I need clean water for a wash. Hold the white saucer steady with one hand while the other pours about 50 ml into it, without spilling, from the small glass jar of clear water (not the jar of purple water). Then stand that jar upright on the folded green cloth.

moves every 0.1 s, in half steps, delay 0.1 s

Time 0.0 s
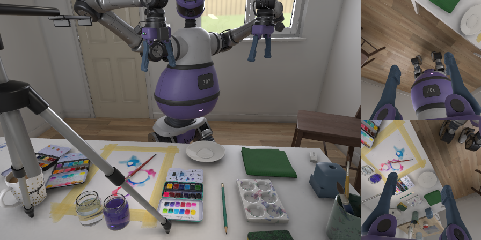C524 R478536441500600500579500561100e412482486 L578538481500600500421500438100e612496553

hold
R498500499500502500500
R497500493500508496500
R493500484502518489500
R489502472502528485500e484514504
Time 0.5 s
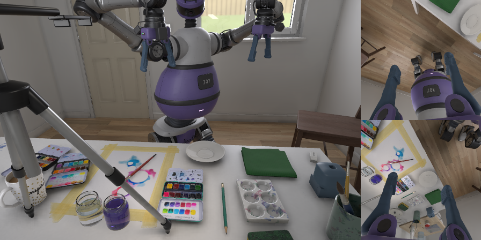C524 R477536440504600501583497556100e410484486 L578538481500600500421500438100e612496553

R483504462503540479500e480516507
R478504452506552474500e474526505
R470508440510562468500e469534505
R464514432512568465500e467542504
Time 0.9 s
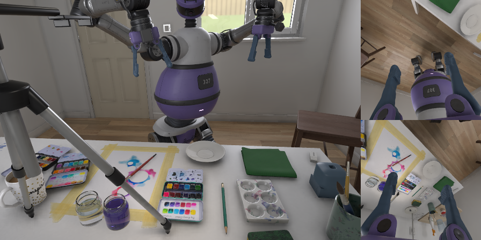C524 R472537429524597500595477520100e405489487 L578538481500600500421500438100e613496553

R456518422515576463500e467548504
R450526416519582460500
R441536411522584459500
R436546408527586458500e474560496
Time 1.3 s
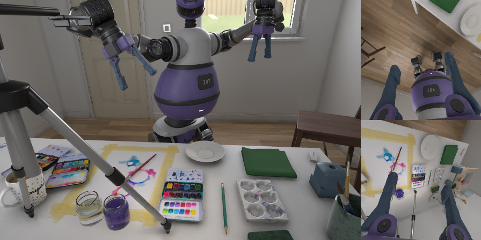C524 R461543411550586491577451460100e398501487 L578538481500600500421500438100e612496553

R433558409530586457500e479564492
R434568412531586460500e485562491
R434576416534584462500e490562489
R437580423533578464500e497560482
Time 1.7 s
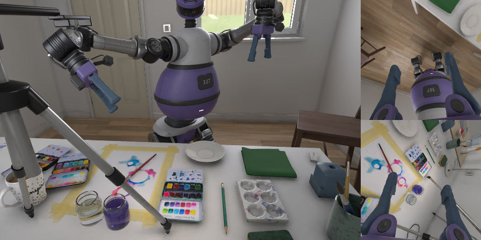C524 R446558392564572473518452414100e394515485 L578538481500600500421500438100e612496553

R441584427532574466500e502554480
R448582434532568470500e508550479
R455578443528562473500e511540478
R460570450523556477500e511532478
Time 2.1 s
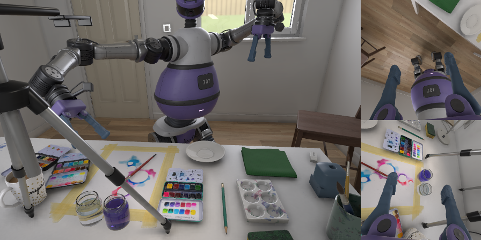C524 R435576377562565456461477411100e396527480 L578538481500600500421500438100e612496553

R465562458520548482500e515528479
R473550463516540484500
R478542471514534488500
R481530477510526492500
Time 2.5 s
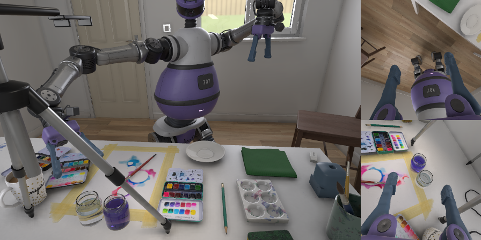C524 R428587369555564447433496426100e399532476 L578538481500600500421500438100e612496553

R486520485506518494500
R493510491504510498500
hold
R500500500
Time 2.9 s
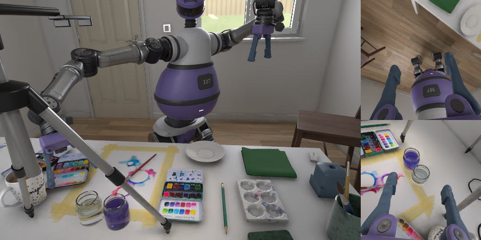C524 R426590366552565444427500432100e400534475 L578538481500600500421500438100e612496553

hold
hold
R505510496500500500482 L495506497499500502500
R509524489 L489516491498500503460
R516546481 L481528484495498504460
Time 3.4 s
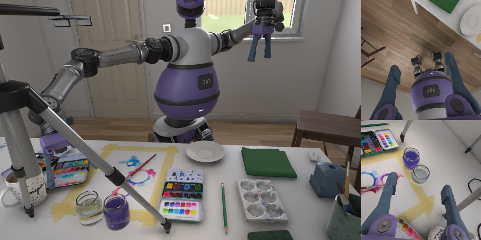C524 R427592366552565444427500432100e402536473 L577539481499600499421499438100e612497552

R523560474 L474540477493496508460
R530562469 L466552471491496511460
R531556467 L461558467488496512460
R527544470 L459560466488496512460
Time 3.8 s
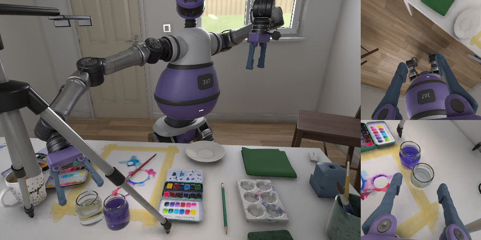C524 R432604360552565444427500432082e411547466 L571548475493600494423491437060e612503549

R523530474 L459562466488496512460
R516520481 L459562466488496512460
R511512490500500500460 L458560465488494512500
R503504495500500500460 L457560467488496512500
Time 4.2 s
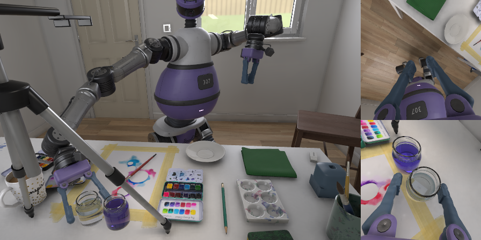C524 R437611355552565444427500432082e420552461 L562562468485598485427479435018e611512544

R501502498500500500460 L459562466488496512500
R500500500500500500460 L460562465488496512500
R500502500500500500490 L458560465488496512500
R500500500500500500490 L458560465488494512500e483536485
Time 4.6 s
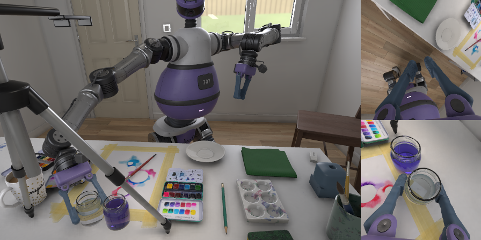C524 R437611355552564444427500432063e421552461 L553576460477594477431467435018e608522540

R500500500500500500490 L458562465487494513500
R500492500 L459560466487496513500
R500480500 L461562467488496512500
R497458501 L459560466488496512500
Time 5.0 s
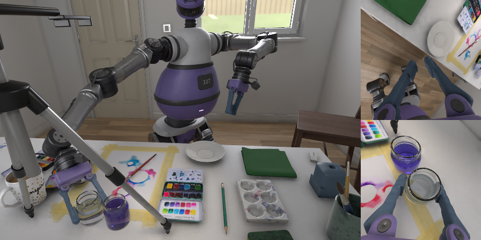C524 R437610355552565444427500432063e420551462 L543589453469589468437455436018e603532537

R499440502 L459558466488496512500
R500426500 L466552471489496510500
R500424500 L472544476490496508500
R500440500 L480530483492496505500
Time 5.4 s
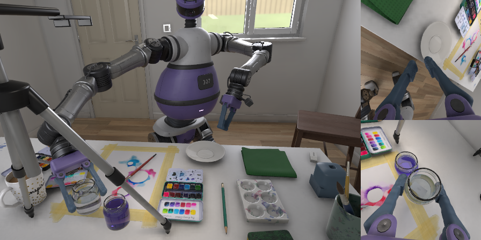C524 R437597354552565444427500432063e413544464 L535602446463584460443446438018e597542535

R500462500 L487516490495498504500
R502482501 L496508495
R500494500
hold
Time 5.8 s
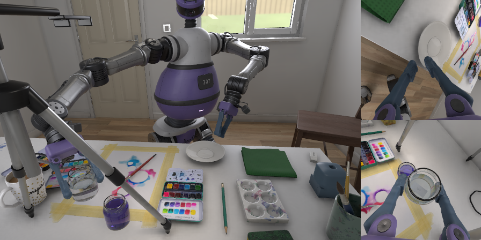C524 R437590355552565444427500432063e412542465 L533605444461582457445442439018e595544534

L500500500
R502498501
R506498506499498502500 L497506498
R513500510497492501500 L491512495
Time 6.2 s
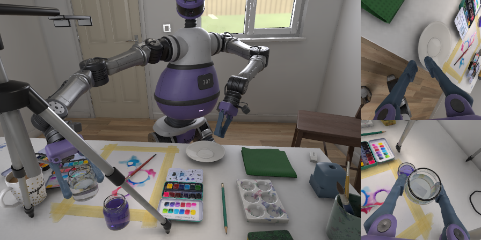C524 R437590355552565444427500431063e412542465 L533605444462582457445443439018e595544534

R526502518496484502500 L487520490
R539504528495478504500 L487528487
R550504537494472506500 L487526487
R554504542493468508500 L490522489
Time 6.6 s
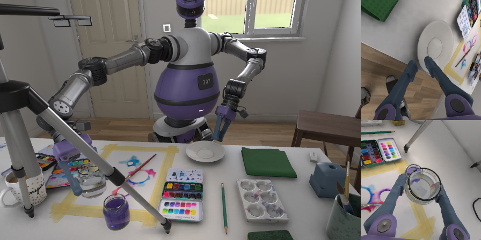C524 R444590360558564449437496423063e409541467 L530610442461582458445443439018e589548533

R559506542495466509500 L493514491
R560506543496466507500 L496510495500500500482
R558504544494466506500
R558504544493466508500
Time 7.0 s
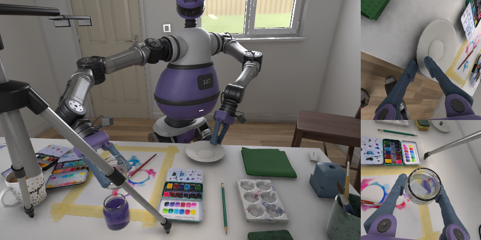C524 R457592369565566462459489410063e408541468 L529613440461582458445443439010e586550532

R558504544493466508500
R559506545493466508500
R558508544494468506500 L500502500
R559506542494468506500
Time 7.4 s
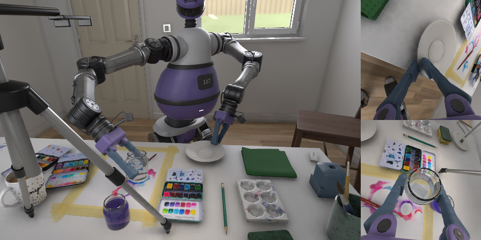C524 R470593379569568476484482403063e409542467 L528613440461582457445442439003e587550532

R558506544493466508500
R558504544493466508500
R556504543495466509500
R557506541495466509500e520502486
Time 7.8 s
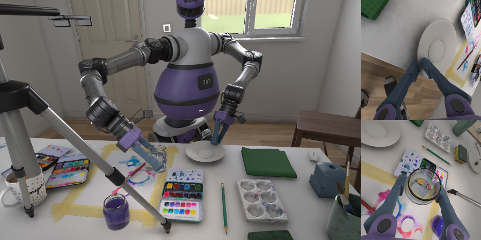C524 R483595388569571490510477403063e412544465 L528613440461582457446442439003e587550532

R557506541494466506500
R558504544494466506500
R556506543493468508500
R556506543493468508500
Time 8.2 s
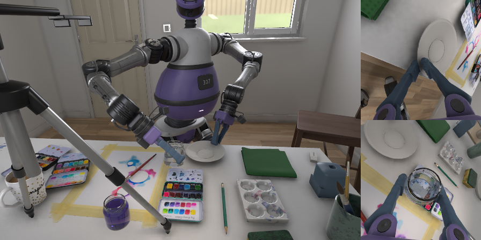C524 R496596398566575505536474410063e417545462 L528613440461582457446442439003e587550532

R556506543493466508500
R558506544494466506500
R556506543494466506500
R553506541493468508500
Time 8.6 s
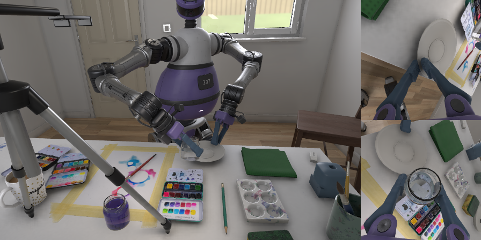C524 R508598407559579517559472424063e424548458 L528613440461582457446442439003e587550532

R548508536490472508500
R539510528487476506500
R527510516479484504500
R518512506473490502500
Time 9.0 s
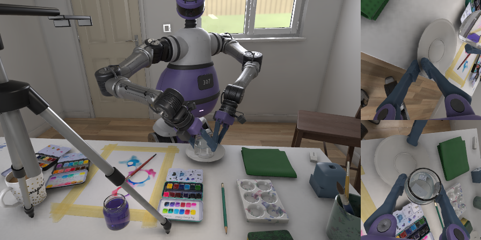C524 R518600414551584521574470441063e430549456 L528613440461582457446442439003e587550532

R507512500474496501500
R502512497477498500500
R499508495482500499500
R498504496488500500500
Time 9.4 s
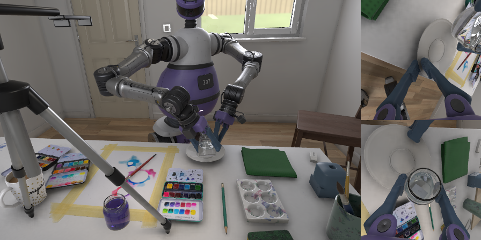C524 R520603414549587506577460450063e427549457 L528613440461581457446442439003e587550532

R498502499
hold
hold
hold
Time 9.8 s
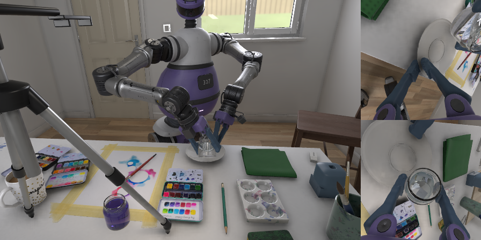C524 R519603414549587503577458451063e426549457 L528613440461581457446442439003e587550532

hold
hold
hold
hold
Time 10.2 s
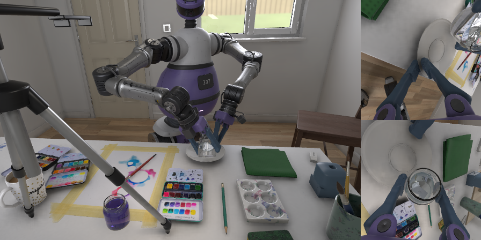C524 R519603414549587503577458451063e426549457 L528613440461581457446442439003e587550532

hold
hold
hold
R501500498496500500500
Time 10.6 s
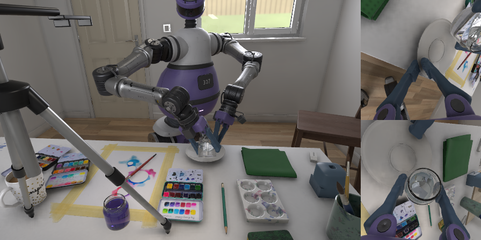C524 R519603414549587503577458451063e426549457 L528613440461581457446442439003e587550532

R501500498490500501500
R499500497483500501500
R499498495477500500500
R498498496478500498500
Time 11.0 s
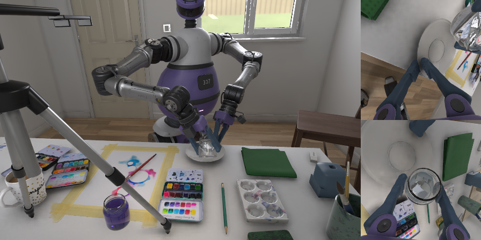C524 R520604413549587495577454456063e424548458 L528613440461581457446442439003e587550532

R499498497482500499500e484490507
R501498498484500500500
R501496498487500499500
R500498500488500500500
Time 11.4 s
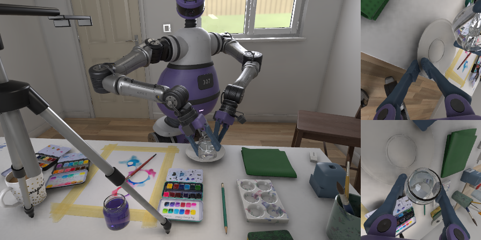C524 R520603413549585482577448462063e421547459 L528613440461581457446442439003e587550532

R500498500490500501500
R498500499490500501500
R499500497488500500500
R499500497489502498500
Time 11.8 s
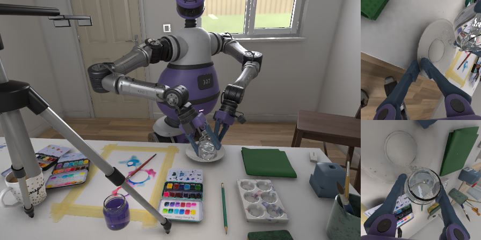C524 R520603413549584475577445467063e420547460 L528613440461581457446442439003e587550532

R500500500491500499500
R500500500490500501500
R500500500488500500500
R500500500488500500500
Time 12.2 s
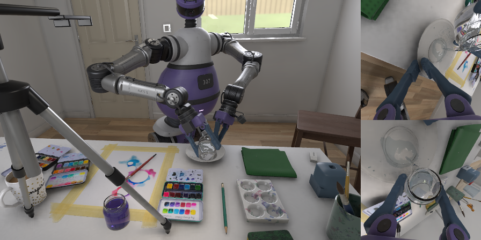C524 R520603412549581469577443471063e419547461 L528613440461581457446442439003e587550532

R500498500488500500500
R500498500488500500500
R498500499488500500500
R500502500490500501500
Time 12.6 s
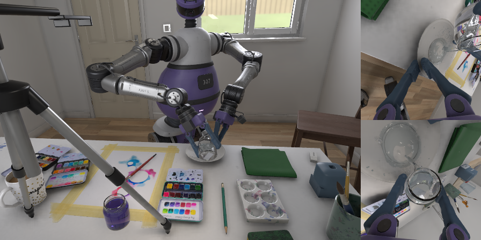C524 R520603412549578461577440476063e418547461 L528613440461581457446442439003e587550532

R500500500491500499500
R500500500489500498500
R500500500488500500500
R499500502488500500500
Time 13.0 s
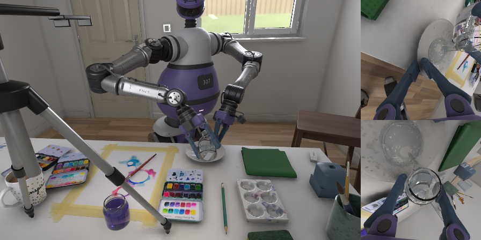C524 R520604412549575455576438481062e418548462 L528613440461581457446442439003e587550532

R500500500488500500500
R500500500488500500500
R501500503491500499500
R499500502496500500500
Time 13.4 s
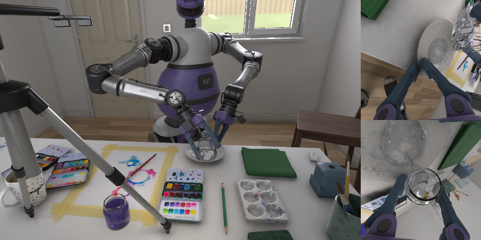C524 R520604412549571449577437487062e417548463 L528613440461581457446442439003e587550532

R498500499500500500500
R499498497513500501500
R501496498530500501500
R506494501542502500500
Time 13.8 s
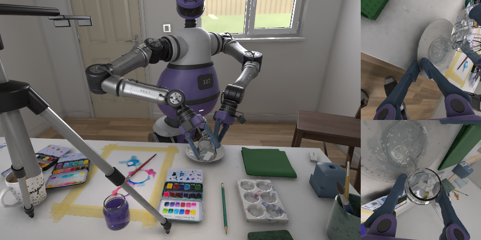C524 R519604412549574453577438483062e418548462 L528613440461581457446442439003e587550532

R515490502550504498500
R534484502555510493500e546500474
R556480503558516488500e562508470
R579480505559520487500e580516468
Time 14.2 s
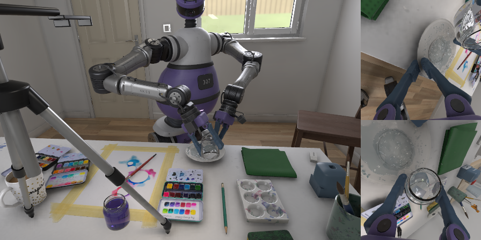C524 R525601412550585482573447456062e427548457 L528613440461581457446442439003e587550532

R596484504558524485500
R610490503558526485500
R617498503558526485500
R618502501555526486500
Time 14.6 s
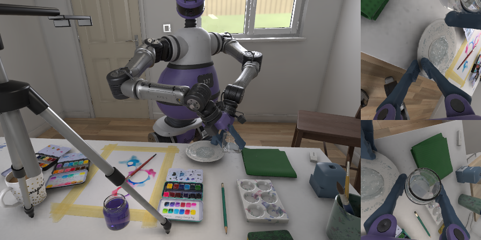C524 R547599413559580511557468424062e451554451 L528613440461581457446442439003e587550532

R613506498552524487500
R594514498544520489500
R568524499533516492500
R536530498516512496500
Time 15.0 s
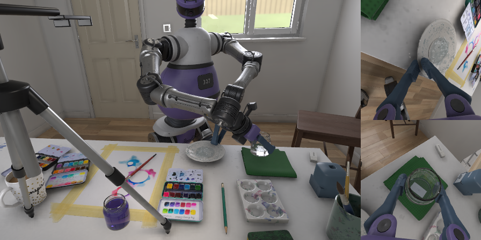C524 R570601413568567529542496410062e476558453 L528613440461581457446442439003e587550532

R515532498505506499500
R504522498
R500512500500500500527 L500500500501500498511
R498508499
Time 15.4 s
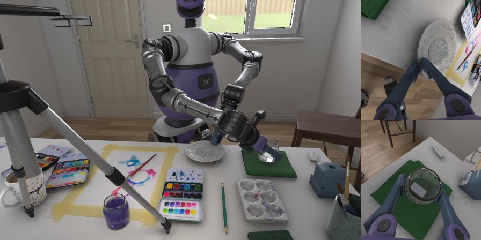C524 R574606413571564530539500408062e480560455 L528613440461581457446442439003e587550532

hold
R498502499500500500500
hold
L502498501
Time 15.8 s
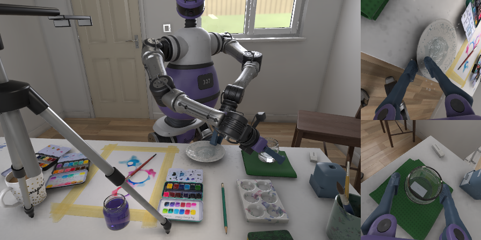C524 R573607413571564530539500408090e480560455 L528613440461582457445443439017e586550532

R498498499 L502496504
R489486496 L506486510
R480470490 L509474520
R469450486e463476485 L512462538
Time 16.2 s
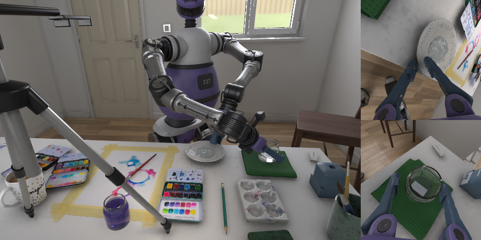C524 R571605412571564530539500408090e477559454 L529611441462582457445443439017e591547533

R461434484 L510456553500500500528
R461426484 L507456558
R466426487 L505460554
R476442490 L505472538
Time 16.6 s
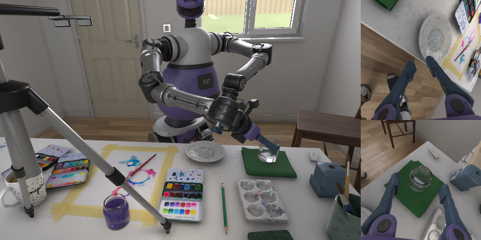C524 R564590409571564529539500408090e468553450 L531602453462582457445442439044e603538537

R485462494 L503482523
R495484497 L501492510
hold
L500500500
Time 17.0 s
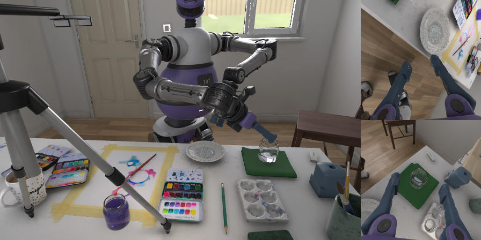C524 R561583408571564530539500408090e467551450 L532598457462582457445443439045e606536538

hold
hold
hold
hold
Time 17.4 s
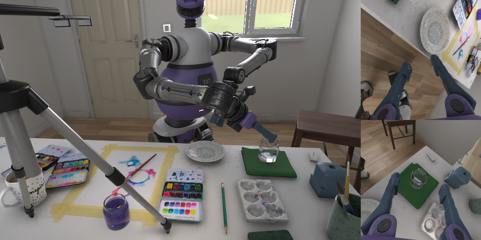C524 R561583408571564530539500408090e467551450 L532598457462582457445443439045e606536538

hold
hold
hold
hold
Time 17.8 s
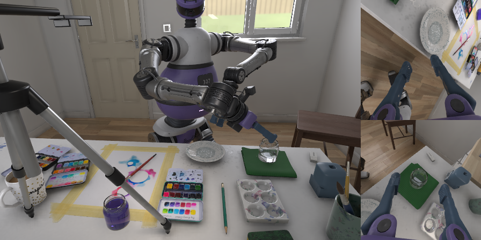C524 R561583408571564530539500408090e467551450 L532598457462582457445443439045e606536538

hold
hold
hold
hold
